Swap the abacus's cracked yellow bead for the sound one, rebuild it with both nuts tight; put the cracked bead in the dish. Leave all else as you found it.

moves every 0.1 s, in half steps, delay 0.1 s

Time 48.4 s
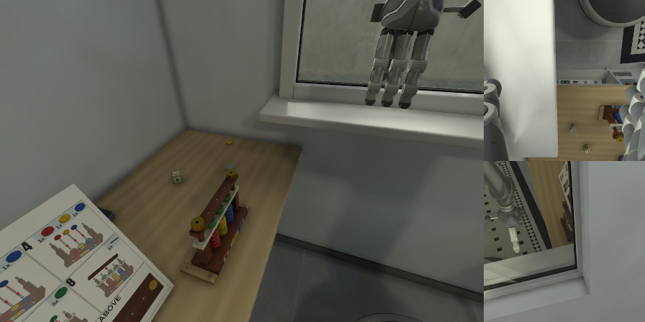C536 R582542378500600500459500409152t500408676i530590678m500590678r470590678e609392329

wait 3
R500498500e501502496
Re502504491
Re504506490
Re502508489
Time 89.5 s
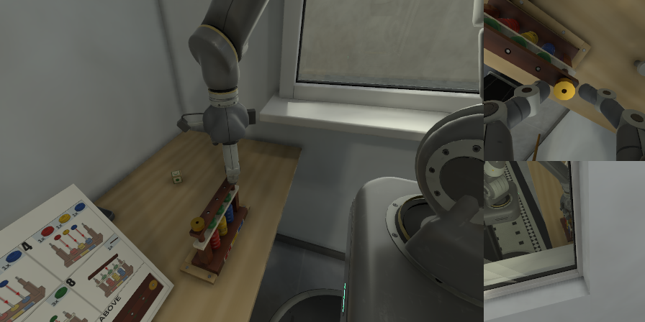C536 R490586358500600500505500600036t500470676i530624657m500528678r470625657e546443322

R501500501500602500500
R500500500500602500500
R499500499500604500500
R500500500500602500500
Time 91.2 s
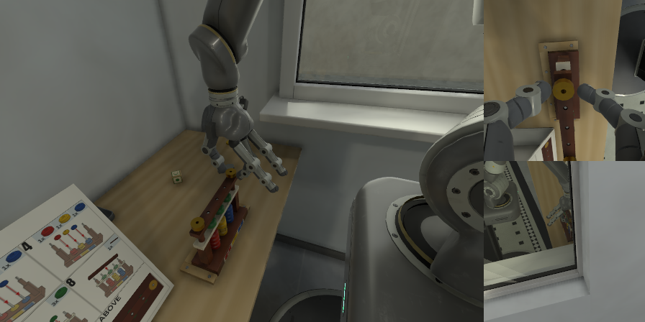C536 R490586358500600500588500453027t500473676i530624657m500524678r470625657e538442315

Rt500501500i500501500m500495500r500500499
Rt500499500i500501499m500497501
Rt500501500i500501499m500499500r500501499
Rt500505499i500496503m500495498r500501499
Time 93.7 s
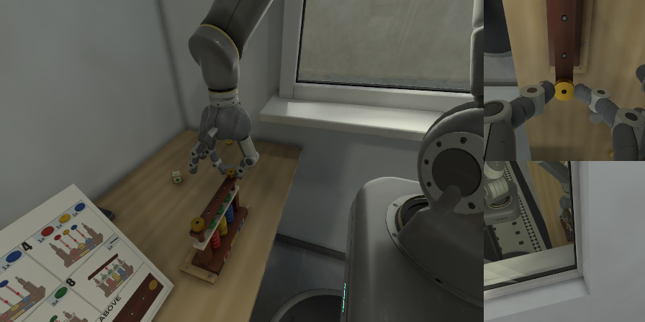C536 R489585358500600500402500522022t500476676i530594676m500521678r470604673e553446330

R500500500500392500500
R501500499500392500500
R500500500500392500500e527516532
R500500500500394500500
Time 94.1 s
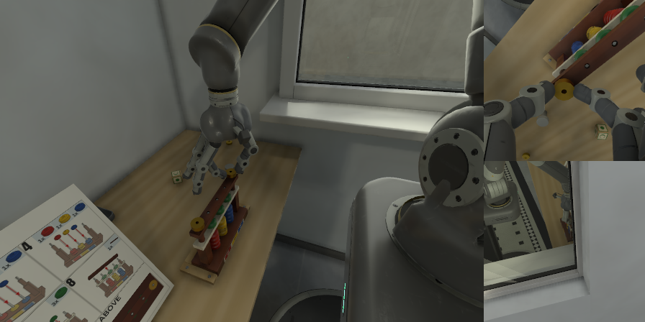C536 R490585358500600500418500443022t500476676i530594676m500521678r470604673e559449336

R500500500500394500500
R501500499501392499500e526522531
R500500500501398499500
R500500500500416500500
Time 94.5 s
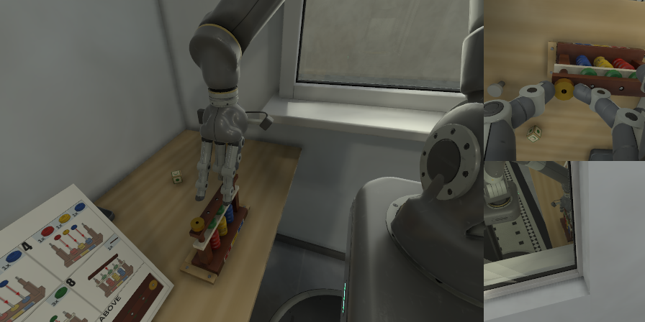C536 R490585358500600500486500401022t500476676i530594676m500521678r470604673e565454343

R500500500500438500500
R500498500500468500500
R500496500
R500494500
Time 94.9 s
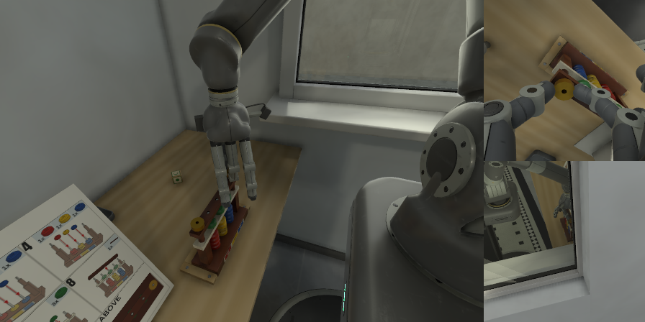C536 R490585358500600500524500403022t500476676i530594676m500521678r470604673e567455345

R500492500
R500490500
R500492500
hold
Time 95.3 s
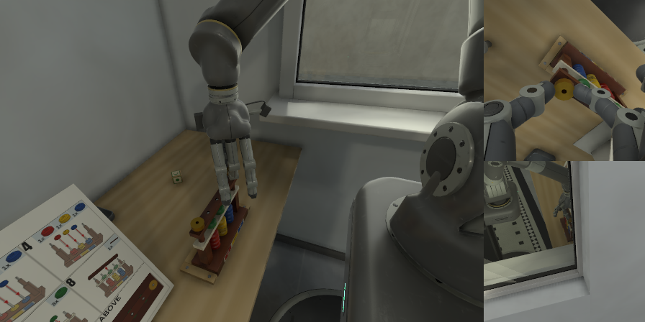C536 R490583358500600500523500403022t500476676i530594676m500521678r470604673e567454344

R500498500
hold
hold
R500490500
R500482500
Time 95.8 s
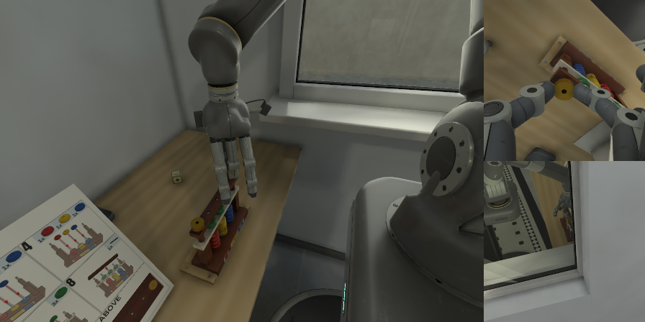C536 R490583358500600500523500403022t500476676i530594676m500521678r470604673e567454343

R495482503500502500500
R485486508500506500500m500487495
R469494520500514500500
R454498531500522500500
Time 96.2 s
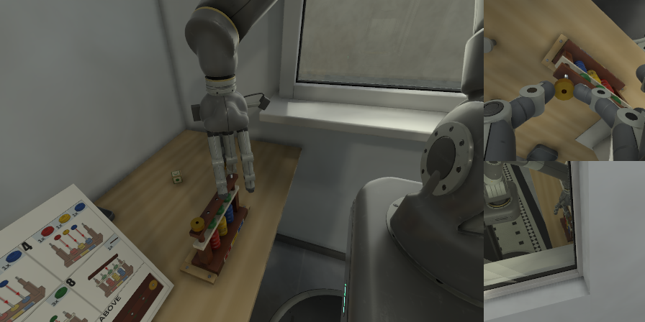C536 R486579360500600500518500402022t500476676i530594676m500521677r470604673e566454343

R436500542500528500500
R422500551500534500500e443534543
R417504554500538500500e439540544
R418512555500540500500e433542539
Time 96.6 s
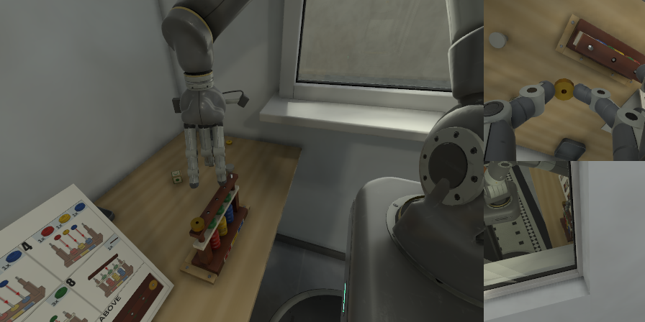C536 R470580371500600499493500400022t500476676i530594676m500521677r470604673e553461352

R421530553501542501500e430548536
R429550546501544501500e432552533
R449572533501540501500e442554531
R470590521501534501500e455554529
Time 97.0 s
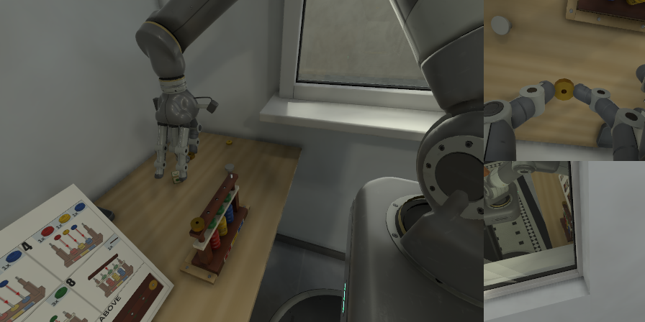C536 R455590381501600499462499408022t500476676i530594676m500521677r470604673e538473360

R486600509503530503500e465552527
R497600503503524503500e472548526
R501590499501520501500e477544522
R501576499501516501500
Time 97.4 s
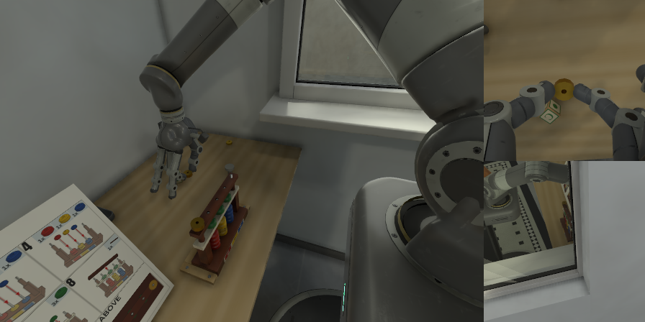C536 R453609382501600500446500416022t500476676i530594676m500521677r470604673e531484366

R501558499501510501500
R501540499
R501528499
R503520500
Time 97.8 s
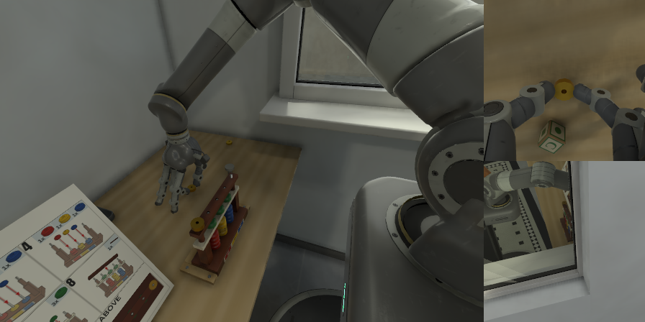C536 R453621382500600500440500420022t500476676i530594676m500521677r470604673e528489368

R501510501
hold
hold
R499498499t500505498m500490496r500503498
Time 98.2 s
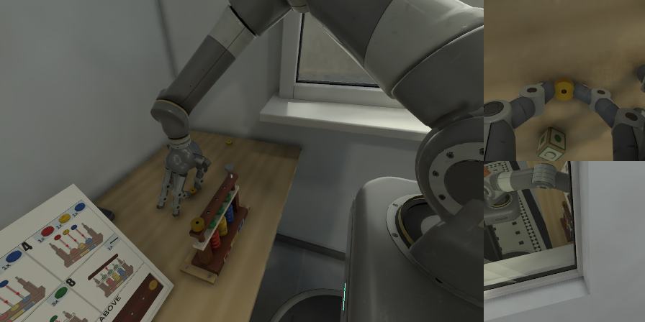C536 R453623382500600500440500420022t500476676i530594676m500521677r470604673e527490368

R499496499t500502499m500497499r500501499
R500496500t500499500m500501500r500501500
R500496500t500498500m500502500
R500490500t500497500m500503500r500502499
R500478500500504500500t500496500m500504500
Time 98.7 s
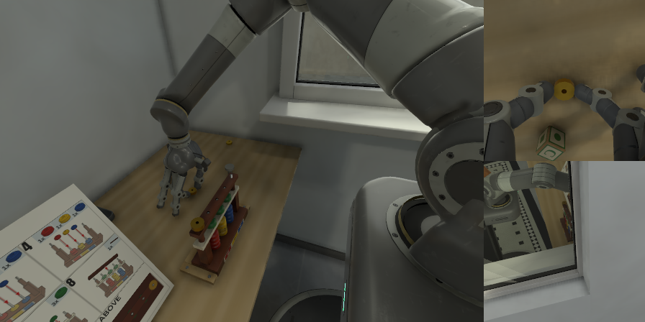C536 R453623382500600500441500420026t500474676i530594676m500523678r470604673e528489368

R500456500500516500500t500495500i500514493m500505500r500510493
R500432500500532500500i500517491r500510493
R501410499500558500500i500517490m500503500r500509493e521446473
R501398499499578501500i500516489r500510492e521438465
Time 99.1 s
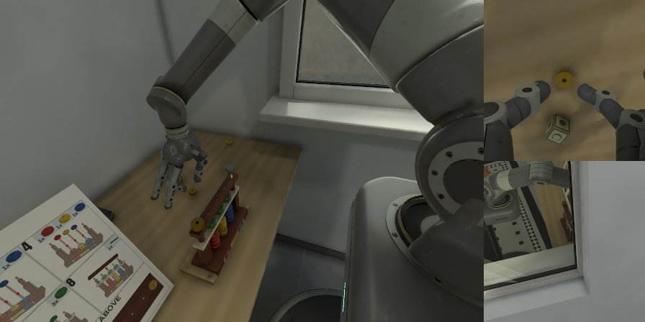C536 R453608382500600501422500438036t500469676i530610668m500528678r470614666e531480363

R503398497497586500500i500513490r500510491e515436457
R502406491499588499500i500509492r500508493e510440453
R506424481499588499500i500505496r500505496e507446453
R510442471499590499500i500503498e506450452
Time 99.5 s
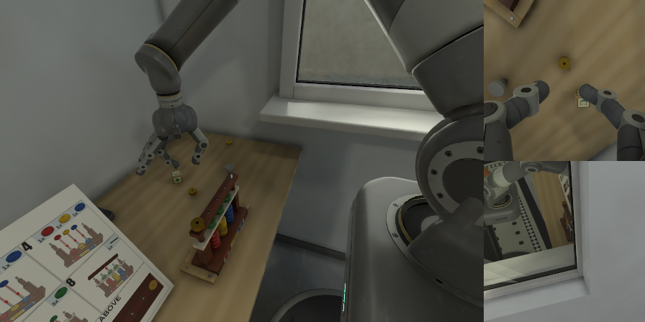C536 R454589381499600501400500492037t500469676i530622659m500529678r470623658e534466353

R512456463499590499500e504454450
R513464458500588500500e504458450
R516472452500588500500
R517480451499588499500
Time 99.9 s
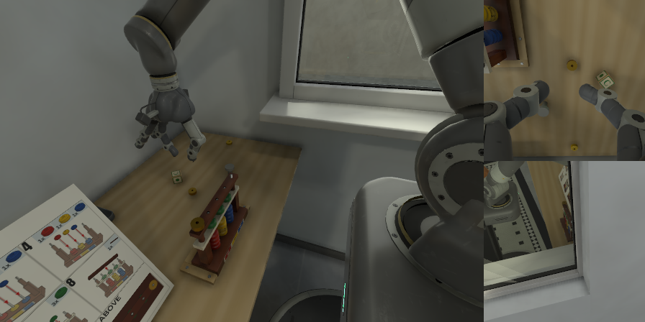C536 R457580372500600501418499557037t500469676i530625657m500529678r470625657e535456341

R517486445499588499500
R518488444500588500500
R520492442500588500500
R521496441499590501500e506474452
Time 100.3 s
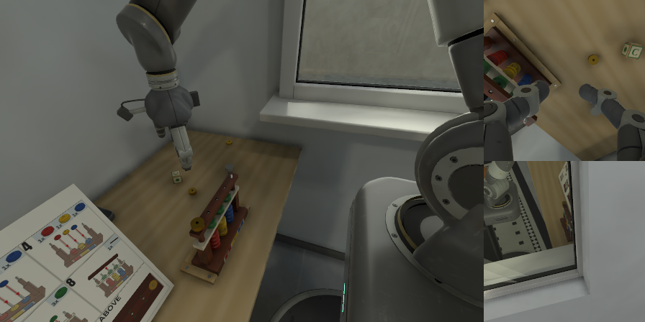C536 R461577360500600501472499596037t500469676i530625657m500529678r470625657e535449328

R519498439499590501500
R521498438499588499500
R521500435499588499500
R521500438500588500500
